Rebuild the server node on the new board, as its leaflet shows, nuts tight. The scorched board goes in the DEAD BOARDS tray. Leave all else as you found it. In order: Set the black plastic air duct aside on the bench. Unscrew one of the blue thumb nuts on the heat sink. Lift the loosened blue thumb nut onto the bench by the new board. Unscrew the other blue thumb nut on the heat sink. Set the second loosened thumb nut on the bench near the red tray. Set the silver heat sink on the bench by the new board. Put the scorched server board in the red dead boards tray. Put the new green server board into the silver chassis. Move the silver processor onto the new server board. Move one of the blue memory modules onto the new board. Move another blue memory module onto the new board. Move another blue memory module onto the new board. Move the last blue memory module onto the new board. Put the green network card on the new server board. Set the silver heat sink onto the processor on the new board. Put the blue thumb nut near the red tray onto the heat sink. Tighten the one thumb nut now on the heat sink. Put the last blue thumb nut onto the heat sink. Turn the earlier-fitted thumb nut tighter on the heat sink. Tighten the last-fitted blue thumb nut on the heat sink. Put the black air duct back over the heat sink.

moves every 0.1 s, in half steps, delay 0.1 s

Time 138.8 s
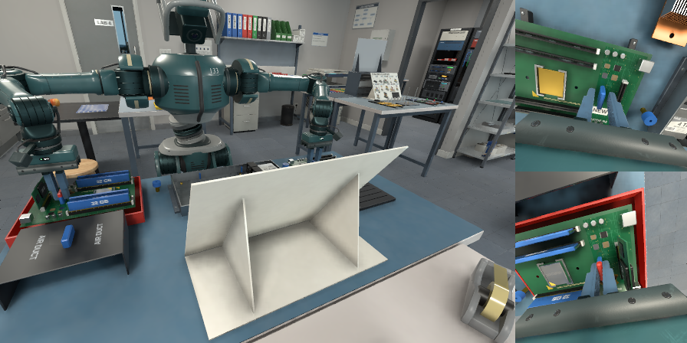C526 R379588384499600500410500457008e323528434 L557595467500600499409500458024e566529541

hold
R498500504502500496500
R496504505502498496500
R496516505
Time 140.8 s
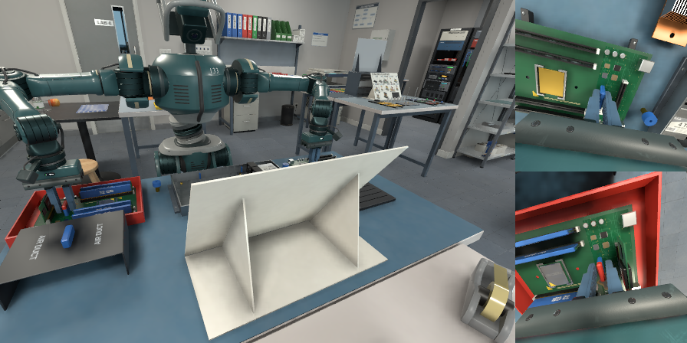C526 R379598384501600501410501456018e323529434 L557595467501600499409501458008e566529541

R500486500 L500486500
R500472500 L498472499
R501458503500496500500 L491460496
R502450501500492500500 L480454490
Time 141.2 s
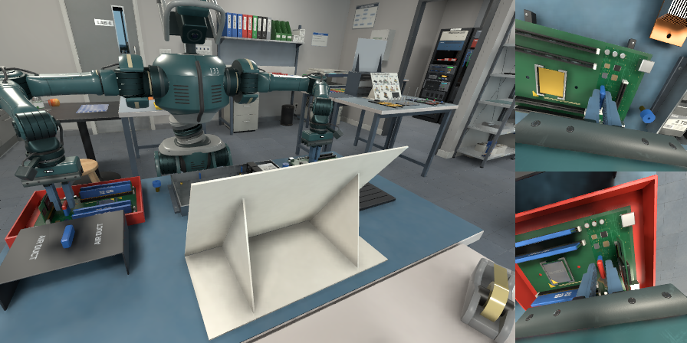C526 R379595384501600501410501456018e323529434 L557592467500600499409500458008e566528542

R505458503500482500500 L458458477
R509474504500472500500 L437470465
R513484506500464500500 L417480455e505486429
R515486505500462500500 L406486450e504482419
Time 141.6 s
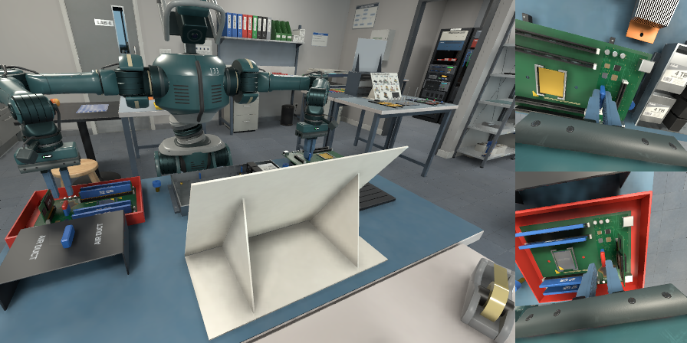C526 R380587385501600500417501445018e322528435 L549584462501600499409500458008e567527536

R516490508500462500500e507496495 L405490449
R518492509500462500500e507494495 L404494451
R520494510500462500500e508494493 L402494450
R518498509500462500500e508498493 L405494449
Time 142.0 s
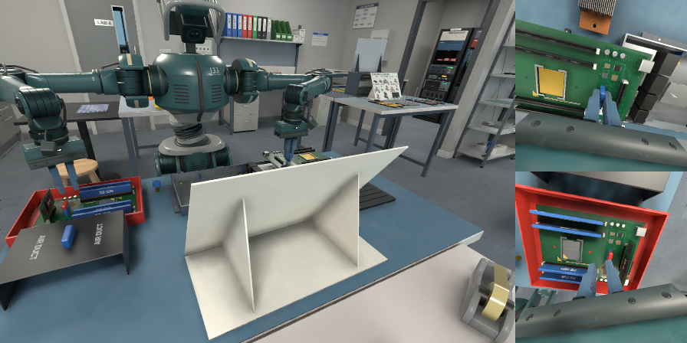C526 R383584386500600500436500423018e323527433 L528582452501600499409500458008e566523517

R520496510501462498500e508498493 L403492448
R520498510501462498500e508496493 L403492448
R520498510500462500500 L405494449
R520498510500462500500 L405494449500500500500
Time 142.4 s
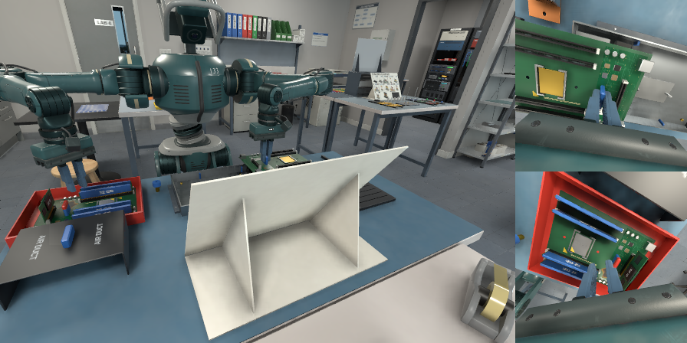C526 R387583389501600500460501408018e325527431 L506581441500600499409500458008e559522495

R518500509500462500500 L403494448
R518500509500462500500 L403492448
R520502510500462500500 L405494449
R520502510500462500500 L406496450
